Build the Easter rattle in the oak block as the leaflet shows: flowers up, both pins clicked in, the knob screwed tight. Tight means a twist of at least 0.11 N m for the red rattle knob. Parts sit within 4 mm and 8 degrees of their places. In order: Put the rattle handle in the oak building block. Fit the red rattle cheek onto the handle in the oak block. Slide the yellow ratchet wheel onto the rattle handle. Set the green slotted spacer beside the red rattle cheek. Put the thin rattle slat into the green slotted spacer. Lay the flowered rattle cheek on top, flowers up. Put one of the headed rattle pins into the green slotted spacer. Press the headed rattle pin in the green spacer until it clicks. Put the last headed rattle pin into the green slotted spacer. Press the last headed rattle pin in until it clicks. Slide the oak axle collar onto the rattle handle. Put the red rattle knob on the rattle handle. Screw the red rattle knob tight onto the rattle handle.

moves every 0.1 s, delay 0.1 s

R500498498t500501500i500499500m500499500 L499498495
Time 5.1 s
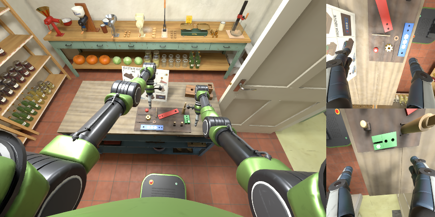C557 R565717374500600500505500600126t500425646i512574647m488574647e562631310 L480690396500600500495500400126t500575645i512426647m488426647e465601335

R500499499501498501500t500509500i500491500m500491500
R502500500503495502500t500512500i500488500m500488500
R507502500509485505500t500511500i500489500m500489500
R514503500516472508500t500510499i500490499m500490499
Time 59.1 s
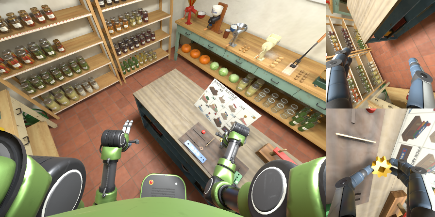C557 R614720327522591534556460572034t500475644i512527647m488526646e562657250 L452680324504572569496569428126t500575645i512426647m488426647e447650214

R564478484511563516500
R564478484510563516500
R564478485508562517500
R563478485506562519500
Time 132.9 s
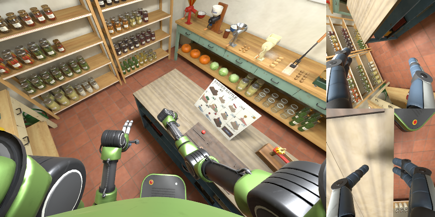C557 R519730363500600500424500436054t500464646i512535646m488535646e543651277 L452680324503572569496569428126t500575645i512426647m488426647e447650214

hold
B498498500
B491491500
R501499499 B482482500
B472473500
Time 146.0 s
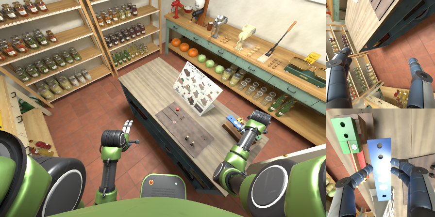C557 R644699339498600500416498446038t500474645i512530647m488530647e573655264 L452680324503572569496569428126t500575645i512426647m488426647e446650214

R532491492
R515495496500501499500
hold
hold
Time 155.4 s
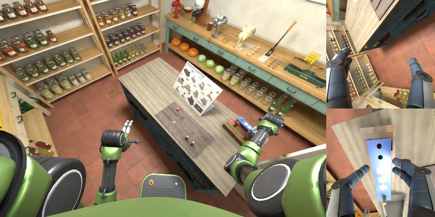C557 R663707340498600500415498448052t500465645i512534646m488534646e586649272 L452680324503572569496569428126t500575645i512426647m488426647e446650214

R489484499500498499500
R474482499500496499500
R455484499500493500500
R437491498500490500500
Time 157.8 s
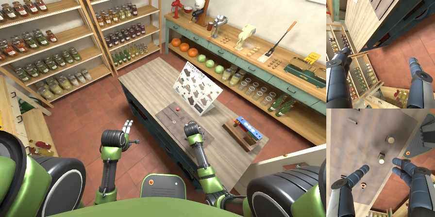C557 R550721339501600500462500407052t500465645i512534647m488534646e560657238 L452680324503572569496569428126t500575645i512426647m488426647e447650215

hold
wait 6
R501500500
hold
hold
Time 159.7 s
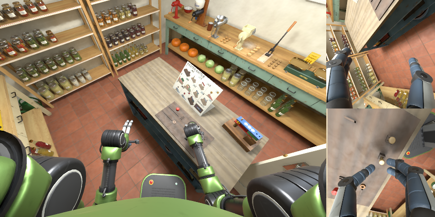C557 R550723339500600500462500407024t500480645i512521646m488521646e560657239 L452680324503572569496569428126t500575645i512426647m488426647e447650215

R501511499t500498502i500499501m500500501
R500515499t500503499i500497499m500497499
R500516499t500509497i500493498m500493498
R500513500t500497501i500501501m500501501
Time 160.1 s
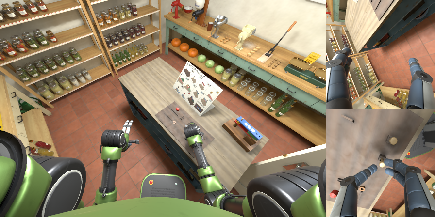C557 R550727339500600500462500407016t500484644i512516646m488517646e560657239 L452680324503572569496569428126t500575645i512426647m488426647e447650215

R500508499t500495502
Ri500505502m500504502
R500501499
R500500499
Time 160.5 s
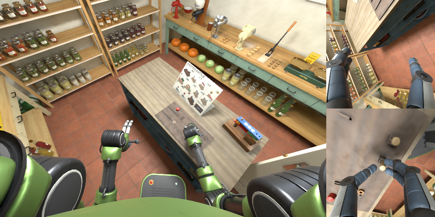C557 R550730339500600500462500407017t500482645i512517647m488517646e560657240 L452680324503572569496569428126t500575645i512426647m488426647e447650215

hold
hold
Rt500505500i500495500m500495500
hold
Ri500495500
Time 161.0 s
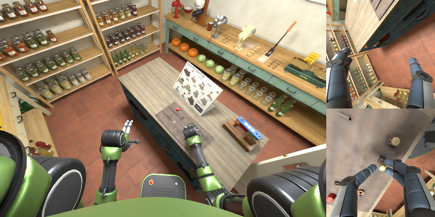C557 R550730339500600500462500407015t500484645i512516647m488516647e560657240 L452680324503572569496569428126t500575645i512426647m488426647e447650215

Rt500505500i500494500m500495500
Rt500505500i500495500m500495500
Ri500494500m500495500
Rt500502499i500498499m500499499
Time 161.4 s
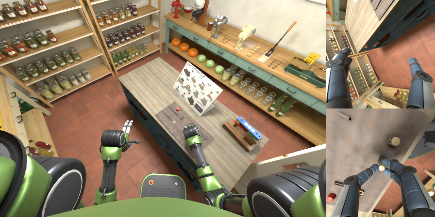C557 R550730339500600500462500407006t500488646i512511647m488511647e560657240 L452680324503572569496569428126t500575645i512426647m488426647e447650215

Rt500505497i500495497m500496498
Rt500509495i500493496m500494497
Rm500493497
Ri500493497m500493497
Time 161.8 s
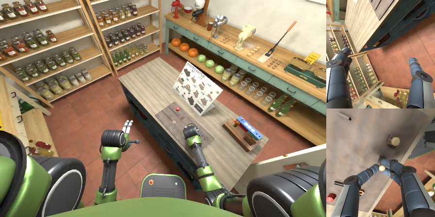C557 R550730339500600500462500407003t500490644i512509646m488511646e560657240 L452680324503572569496569428126t500575645i512426647m488426647e447650215

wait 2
R500497499m500493497
R500493499
R500482499
R501471499
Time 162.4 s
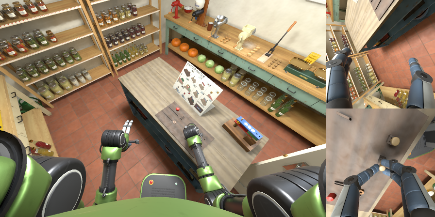C557 R550730339500600500462500407003t500490644i512509646m488510646e560657240 L452680324503572569496569428126t500575645i512426647m488426647e447650215

R504462500
R511460499500502500500
R528463497500507500500
R548469495500512501500
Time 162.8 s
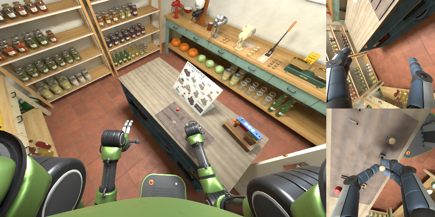C557 R552719339500600500462500408003t500490644i512509646m488510646e560657238 L452680324503572569496569428126t500575645i512426647m488426647e447650215

R566475494499517501500
R578478494499519501500
R583479494499521500500
R585480493499521500500
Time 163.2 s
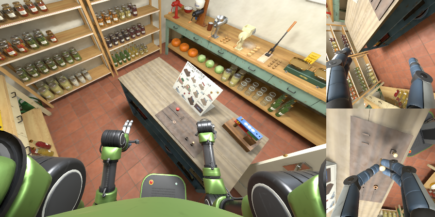C557 R570710338498600500448499415003t500490644i512509646m488510646e559657237 L452680324504572569496570428126t500575645i512426647m488426647e447650215

R586480493499522500500
R586480492499522500500
R587480493499522500500
R587480493499522500500
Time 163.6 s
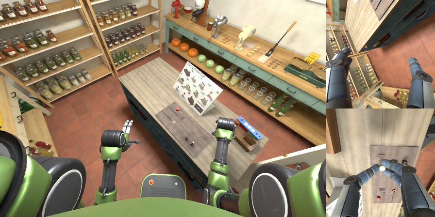C557 R597704336497600499429497430003t500490644i512509646m488510646e558658243 L452680324504572569496570428126t500575645i512426647m488426647e447650215

R587480493499521500500
R587480493498521500500
R586480492498521500500
R586480493499522500500
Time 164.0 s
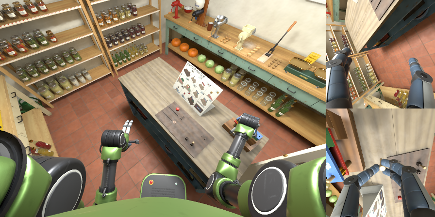C557 R625697334495600499414495449003t500490644i512509646m488510646e565657255 L452680324504572569496569428126t500575645i512426647m488426647e447650215

R586480492499522500500
R584482493499521500500
R574488493499519500500
R561495494499515500500
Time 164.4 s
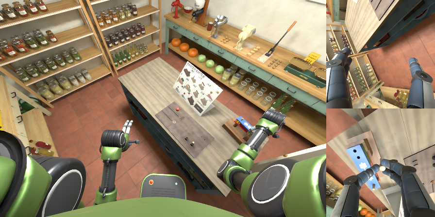C557 R653691332494600499404494471003t500490644i512509646m488510646e580652267 L452680324503572569496569428126t500575645i512426647m488426647e446650214

R540500496499510499500
R521502497500506499500
R507502498
Rt500507498i500494498m500492497
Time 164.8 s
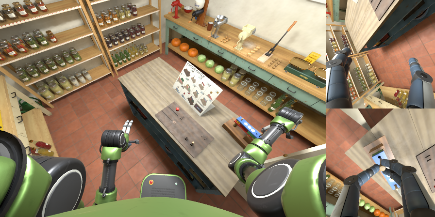C557 R669691330493600499401493485003t500490644i512509646m488510646e590647273 L452680324503572569496569428126t500575645i512426647m488426647e446650214

hold
hold
hold
hold
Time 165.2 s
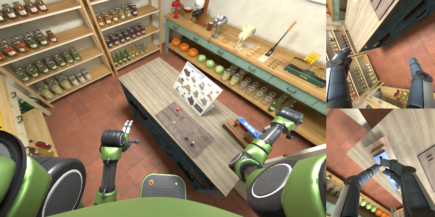C557 R670691330494600499401494486003t500490645i512509646m488510646e591647273 L452680324503572569496569428126t500575645i512426647m488426647e446650214

hold
R498498499
hold
hold
R498499499
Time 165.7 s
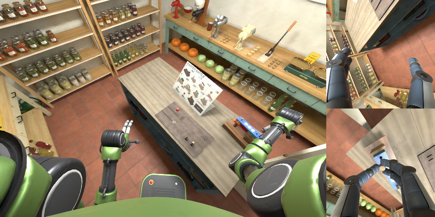C557 R670691330494600499401494486003t500490645i512509646m488510646e591647273 L452680324503572569496569428126t500575645i512426647m488426647e446650214

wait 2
R499500499500500499500
R498502499500500498500
R498504498500500497500
R498505498
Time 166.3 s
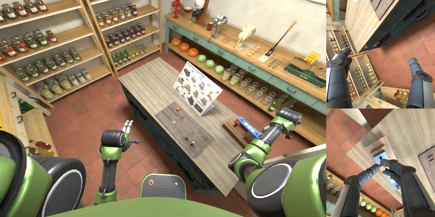C557 R670692330495600499401495486003t500490645i512509646m488510646e590648273 L452680324503572569496569428126t500575645i512426647m488426647e446650214

hold
R499501499500500499500
hold
hold
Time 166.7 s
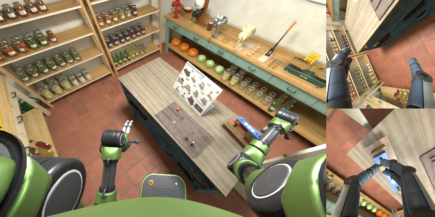C557 R670693330497600499401497486003t500490645i512509646m488510646e589648272 L452680324503572569496569428126t500575645i512426647m488426647e446650214

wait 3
R499500499
hold
R500501498
R500502498
R499502498
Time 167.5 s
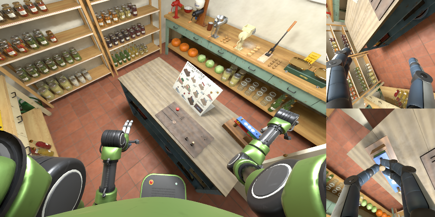C557 R670694330497600499401497486003t500490645i512509646m488510646e589648272 L452680324503572569496569428126t500575645i512426647m488426647e446650214

R499502499
R499503499
R499504499
R499505499
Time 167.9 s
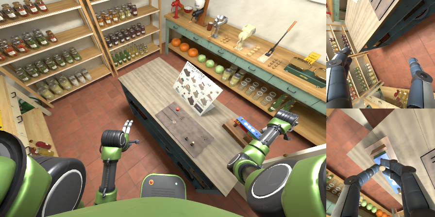C557 R670695330497600499401497486003t500490645i512509646m488510646e589648272 L452680324503572569496569428126t500575645i512426647m488426647e446650214

R499506499
R499506499
R499506499
R499506499
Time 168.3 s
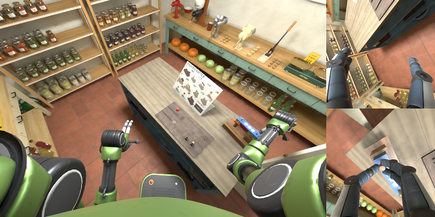C557 R670697330497600499401497486003t500490645i512509646m488510646e589648272 L452680324503572569496569428126t500575645i512426647m488426647e446650214

R499507499
R499506499
R499506499
R499506499
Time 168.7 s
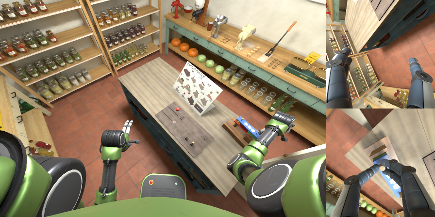C557 R670699330497600499401497486003t500490645i512509646m488510646e589649272 L452680324503572569496569428126t500575645i512426647m488426647e446650214

R498507499
R499507499
R499506500
R499506500
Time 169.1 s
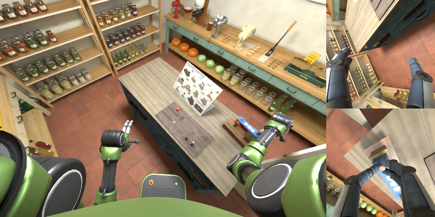C557 R670702330497600499401497486003t500490645i512509646m488510646e589649272 L452680324503572569496569428126t500575645i512426647m488426647e446650214

R499505499
R499504499
hold
R499500499
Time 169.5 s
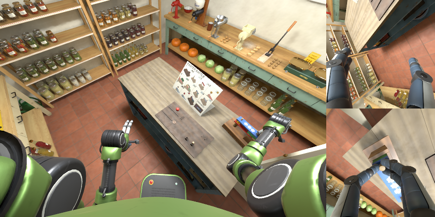C557 R670704330497600499401497486003t500490645i512509646m488510646e589649272 L452680324503572569496569428126t500575645i512426647m488426647e446650214

hold
hold
Rt500504498i500497499m500496498
R499499499t500501500i500499500m500499500
Rt500498500i500502500m500502500
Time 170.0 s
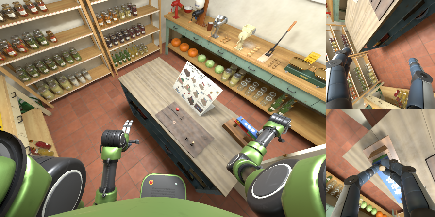C557 R670704330497600499401497486003t500490645i512509646m488511646e589649272 L452680324503572569496569428126t500575645i512426647m488426647e446650215

Rt500497500i500503500m500503500
Rt500496500i500504500m500504500
Rt500493500i500507500m500506500
Rt500492501
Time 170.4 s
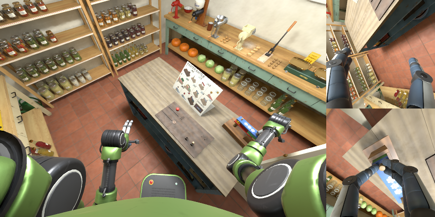C557 R670704330497600499401497486010t500487645i512513647m488514646e589649272 L452680324503572569496569428126t500575645i512426647m488426647e446650214

Rt500492501m500503500
Rt500494501
hold
R499497499
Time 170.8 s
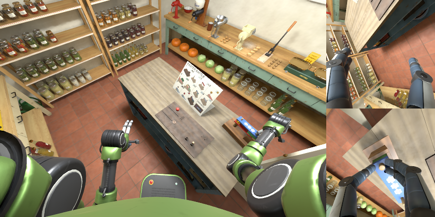C557 R670704330497600499401497486021t500479645i512518647m488518647e589649272 L452680324503572569496569428126t500575645i512426647m488426647e446650215

R499494499t500501500
R497489499t500501500i500499500m500499500
R494486498500500499500t500504499i500497499m500497499
R489487498501500498500t500502500i500501500m500501500
